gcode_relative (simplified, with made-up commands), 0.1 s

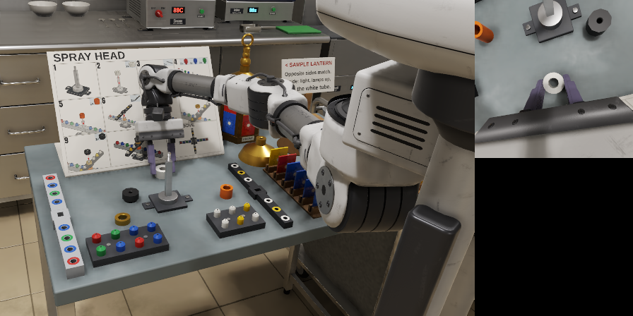R 815 -160 20, -38 20 -90, 44 90 1, 37. Base. Camera 45 507 590, 56 -69 -46, -75 -66 9

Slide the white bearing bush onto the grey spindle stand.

G91 G1 X-2.2 Y1.7 Z16.8 A0.0 B0.0 C0.0 S0.0
